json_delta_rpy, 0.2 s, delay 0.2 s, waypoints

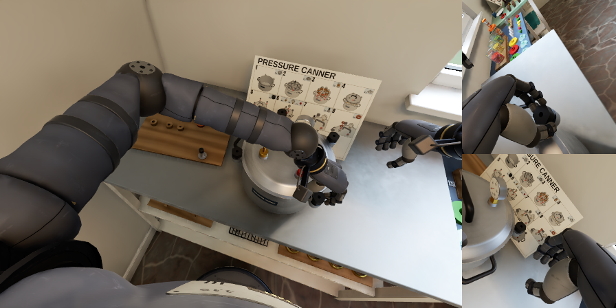R 482 -301 277, 0 0 -100, 96 27 0, 34, tips 16 22 124, 21 71 125, 4 72 125, -13 72 121, -28 74 109. L 386 -170 179, 0 0 -100, 3 100 0, 29, tips 23 -23 125, 24 -69 125, 4 -65 124, -10 -43 56, -22 -42 51. Base. Head 12 57. Camera 119 13 728, 54 11 -84, 20 -98 0

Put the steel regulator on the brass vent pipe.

{"right": {"position": {"x": -0.2, "y": 0.3, "z": 0.3}, "rotation": {"roll": 0.1, "pitch": -0.2, "yaw": -0.2}, "thumb": {"thumb_x": 0.0, "thumb_y": 0.1, "thumb_z": 0.0}, "index": {"index_x": 0.2, "index_y": 0.7, "index_z": -0.4}, "little": {"little_x": 0.0, "little_y": -0.3, "little_z": -0.5}}, "left": {"position": {"x": -0.7, "y": 0.0, "z": 0.4}, "rotation": {"roll": 0.1, "pitch": 0.0, "yaw": 0.2}, "grip": 0.45, "thumb": {"thumb_x": -4.0, "thumb_y": 7.0, "thumb_z": -0.5}, "index": {"index_x": 0.0, "index_y": -7.1, "index_z": 0.0}, "middle": {"middle_x": 0.5, "middle_y": -9.9, "middle_z": 0.5}, "ring": {"ring_x": 0.0, "ring_y": 1.5, "ring_z": 4.0}, "little": {"little_x": 0.0, "little_y": 0.5, "little_z": 2.0}}, "base": {"forward": -0.1, "left": 0.0, "turn_left": 0.0}}
